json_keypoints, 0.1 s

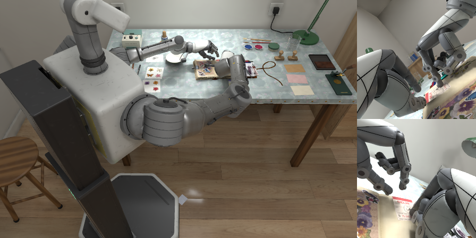R 841 106 782, 42 32 -85, 80 31 51, 0, tips 22 48 87, 18 52 135, 6 47 81, -11 43 72. L 837 168 801, 58 -42 -70, -47 52 -71, 3, tips 16 -36 134, 17 -64 136, 7 -47 80, -11 -44 71. Camera -191 -584 1666, 46 48 -75, 71 -70 0
{"right": {"points": [791.2, 67.4, 883.8, 833.4, 102.4, 776.5, 849.4, 108.7, 786.7], "thumb": [22.5, 47.5, 86.7], "index": [18.5, 52.2, 134.7], "middle": [6.4, 47.2, 80.8], "ring": [-10.9, 43.4, 71.5]}, "left": {"points": [767.2, 218.8, 884.6, 831.2, 173.8, 792.9, 842.1, 161.8, 809.3], "thumb": [16.2, -36.2, 134.1], "index": [16.8, -64.4, 135.9], "middle": [7.1, -46.6, 79.6], "ring": [-10.8, -43.9, 70.8]}}

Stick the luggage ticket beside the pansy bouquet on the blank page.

{"right": {"points": [792.7, 65.5, 878.8, 834.4, 99.8, 771.2, 850.5, 106.0, 781.3], "thumb": [22.7, 47.5, 86.5], "index": [18.4, 49.8, 133.8], "middle": [6.4, 47.2, 80.7], "ring": [-10.9, 43.4, 71.4]}, "left": {"points": [768.3, 218.5, 884.0, 832.2, 173.3, 792.4, 842.9, 161.6, 808.4], "thumb": [16.2, -37.0, 134.6], "index": [16.6, -64.1, 135.8], "middle": [7.1, -46.6, 79.9], "ring": [-10.8, -44.0, 70.7]}}
